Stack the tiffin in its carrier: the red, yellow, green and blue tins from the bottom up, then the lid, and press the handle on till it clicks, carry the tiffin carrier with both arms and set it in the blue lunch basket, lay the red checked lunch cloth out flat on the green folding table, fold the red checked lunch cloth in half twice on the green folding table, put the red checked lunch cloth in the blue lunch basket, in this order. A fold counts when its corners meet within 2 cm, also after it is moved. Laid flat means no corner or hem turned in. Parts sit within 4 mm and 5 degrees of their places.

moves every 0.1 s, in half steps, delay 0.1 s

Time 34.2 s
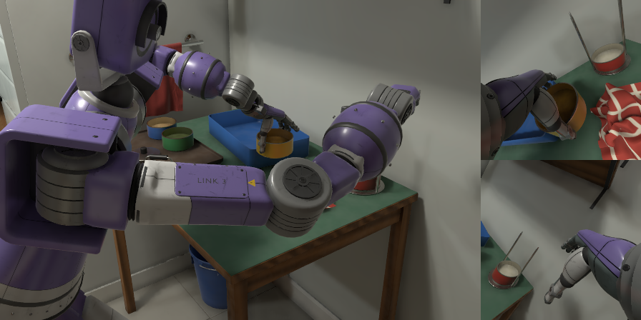C525 R585601506527582550539443572096t515488623i521606624m504606625r487607622e517592409 L527642574509599507424512436096t515507623i524370610m503392626r486396621e436579575

L599502440502512499500
L600502441502514499500e596554479
L603506444500516500500e594546473
L604506451500514500500e593540466
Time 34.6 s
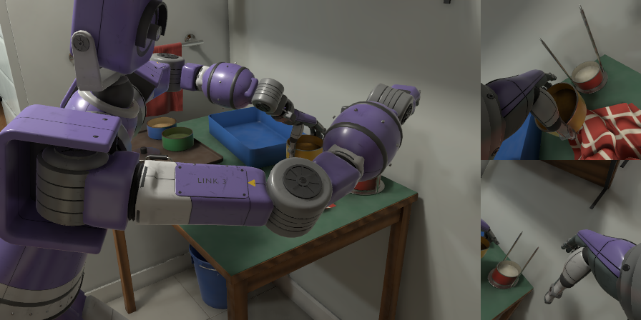C525 R585601506527582550539443572096t515488623i521606624m504606625r487607622e517592409 L548643562510599507418512444096t515507623i524370610m503392626r486396621e456591572

L603510465499510498500e588536460
L601512478500506497500e585530454
L583510491e571520459
L555508499
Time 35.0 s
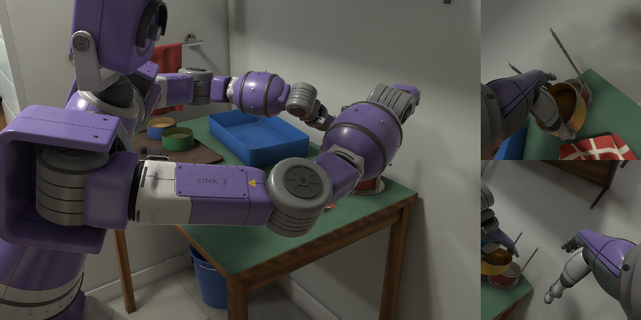C525 R585601506527582550539443572096t515488623i521606624m504606625r487607622e516592409 L570645555510599506415511449096t515507623i524370610m503392626r486396621e473597563

L527502503
L508500503
hold
hold
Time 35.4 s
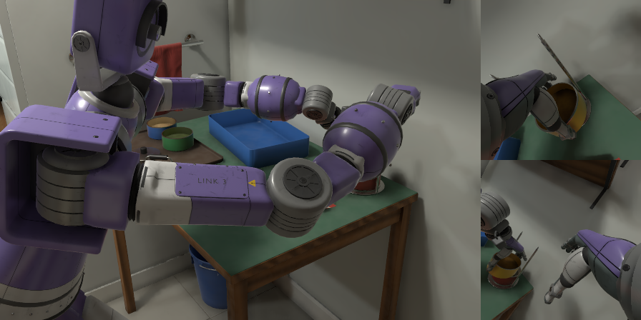C525 R585601506527582550539443572096t515488623i521606624m504606625r487607622e516592409 L575646555510599506415512449096t515507623i524370610m503392626r486396621e476598561

hold
L511500512498500501500
L523502523496500501500
L532502525
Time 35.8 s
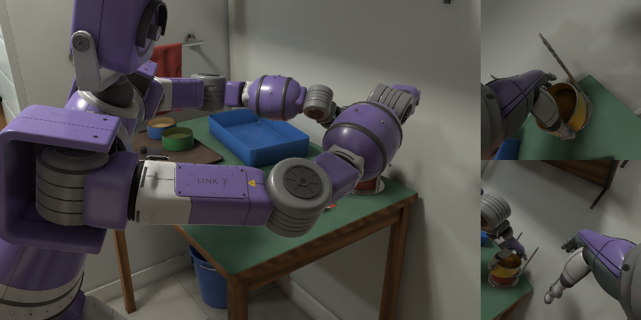C525 R585601506527582550539443572096t515488623i521606624m504606625r487607622e516592409 L577646558510599504415511449096t515507623i524370610m503392626r486396621e477598560

L533504522
L529508517
L522514513
L512518508
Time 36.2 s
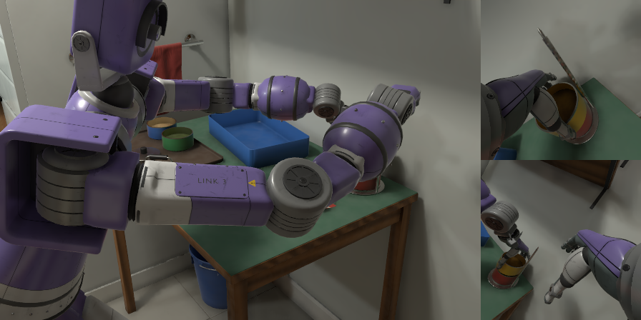C525 R585601506527582550539443572096t515488623i521606624m504606625r487607622e517592409 L583648561510599504415510449096t515507623i524370610m503392626r486396621e482599556

L505518503
L500512500
hold
hold
hold
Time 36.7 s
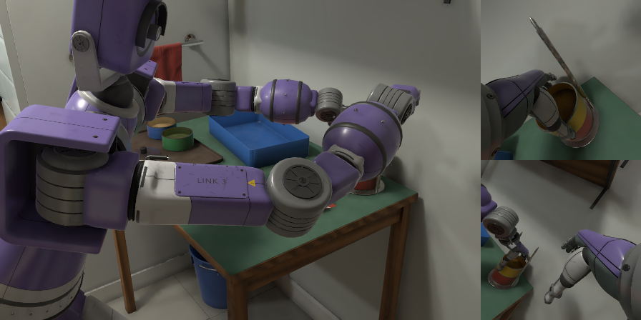C525 R585601506527582550539443572096t515488623i521606624m504606625r487607622e516592409 L584651562510599504415511449096t515507623i524370610m503392626r486396621e483600556

Lt499491502m500500501r499492498
Lt502519495m500484496r498481493
Lt507523492m500480493r497477490
Lt512525490m500478491r498484492
Lt503515492m501496498r501500500
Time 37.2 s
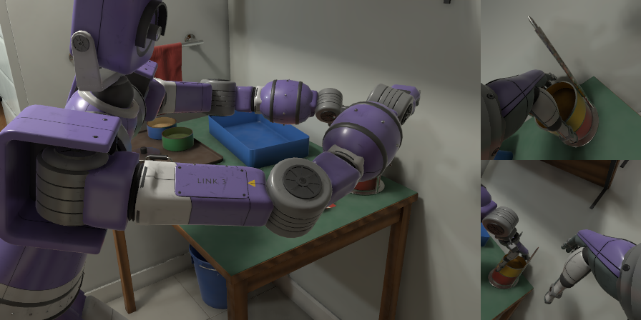C525 R585601506527582550539443572096t515488623i521606624m504606625r487607622e517592409 L584651562510599504415511449096t519522619i524370610m503375621r483375614e483600556

L500500500t497506496m501507503r502507504
Lt493503498m501511504r503508505
hold
hold
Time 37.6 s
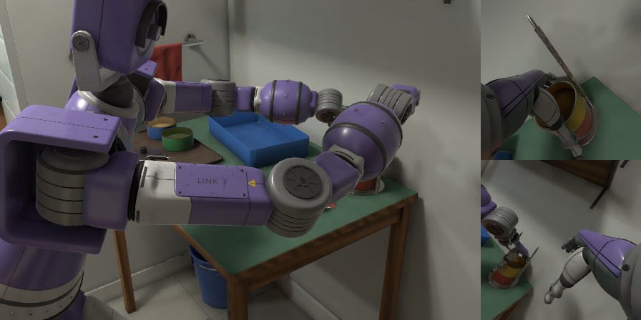C525 R585601506527582550539443572096t515488623i521606624m504606625r487607622e517592409 L584651562510599504415511449096t518531614i524370610m504378622r486380617e483600556

L500480500
L496460498
L474446488
L445450477
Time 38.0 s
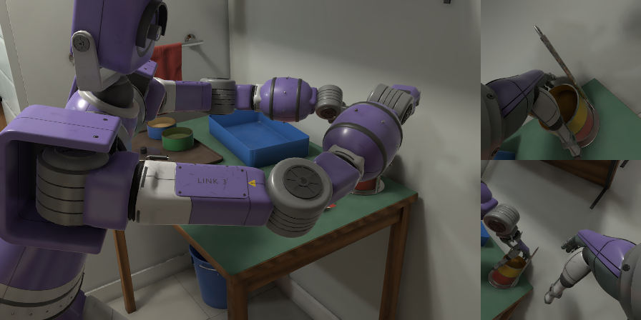C525 R585601506527582550539443572096t515488623i521606624m504606625r487607622e517592409 L583646561510599504415511449096t517530615i524370610m504379623r486382617e481598558

L416464468e434478550
L397484468e423478552
L387500490e407474552
L387504517
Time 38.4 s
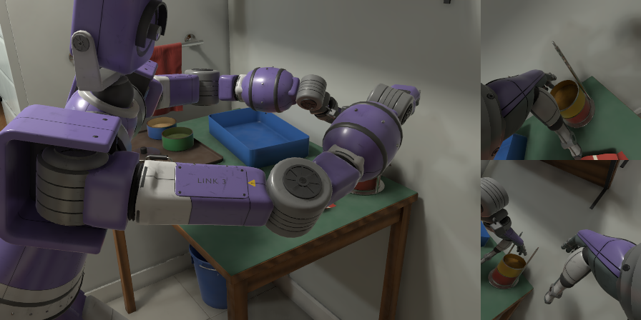C525 R585601506527582550539443572096t515488623i521606624m504606625r487607622e517592409 L566640555511599505415512449096t517530615i524370610m504379623r486382617e465594568

L392506544
L400508559498502501500
L404508569
L403508572500502503500
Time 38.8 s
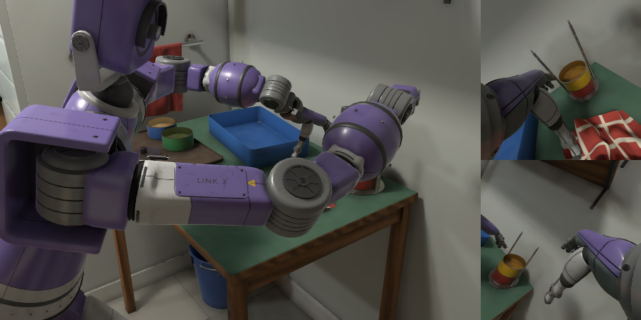C525 R585601506527582550539443572096t515488623i521606624m504606625r487607622e517592409 L544641564511599504415512449096t517530615i524370610m504379623r486382617e444584575

L405508568500502503500
L406508569500502500500
L408508568500502500500
L406506569e423446485
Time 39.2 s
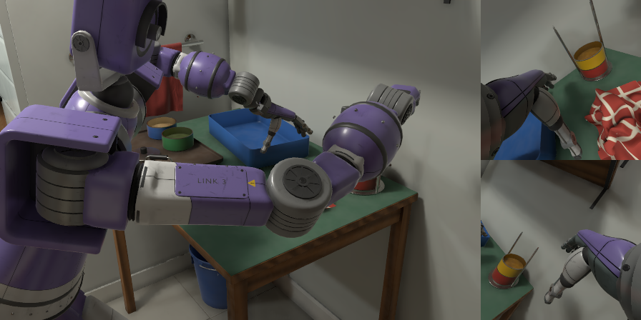C525 R585601506527582550539443572096t515488623i521606624m504606625r487607622e516592409 L525643579511599505414512451096t517530615i524370610m504379623r486382617e425571574

L408506568500502500500
L405508570500502500500
L406508569
L408508568501502502500
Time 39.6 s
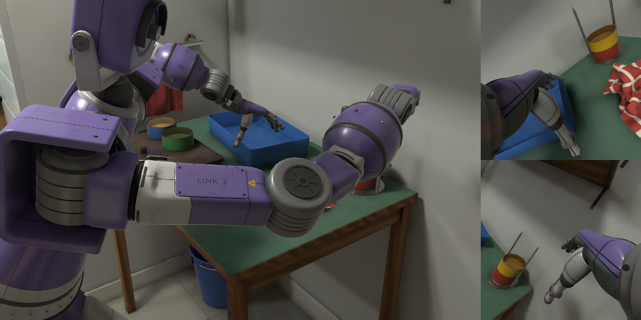C525 R585601506527582550539443572096t515488623i521606624m504606625r487607622e516592409 L505644592511599505413512452096t517530615i524370610m504379623r486382617e413561570

L406508569
L406508569500502500500
L408508571
L409506569500502500500
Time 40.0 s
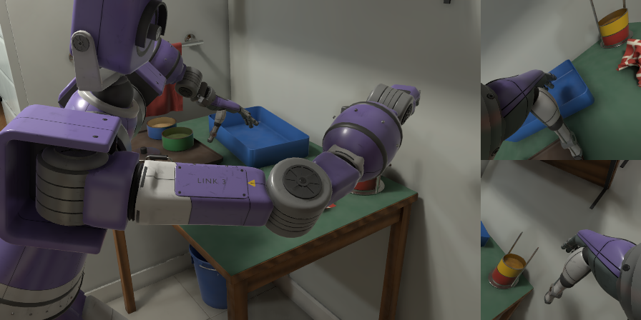C525 R585601506527582550539443572096t515488623i521606624m504606625r487607622e516592409 L485645607511599505412512453096t517530615i524370610m504379623r486382617e412550566

L408506568
L408506568500502500500
L409508567500502500500
L408508568
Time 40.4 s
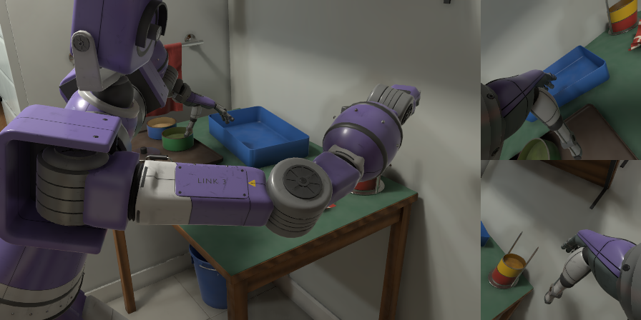C525 R585601506527582550539443572096t515488623i521606624m504606625r487607622e516592409 L466647621511599505412512454096t517530615i524370610m504379623r486382617e417548567

L409508567501502502500
L415508561
L432506550
L457504533500500500500
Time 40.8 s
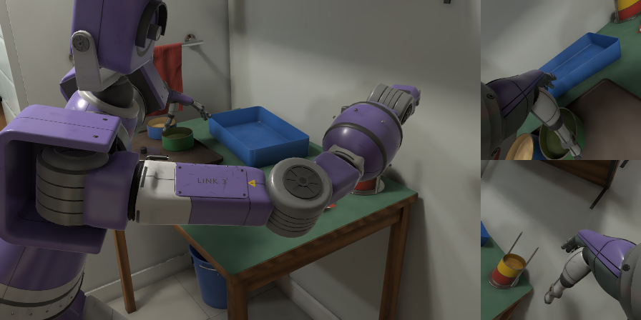C525 R585601506527582550539443572096t515488623i521606624m504606625r487607622e516592409 L450648633511599505411512456096t517530615i524370610m504379623r486382617e419553569

L478502517
hold
hold
hold
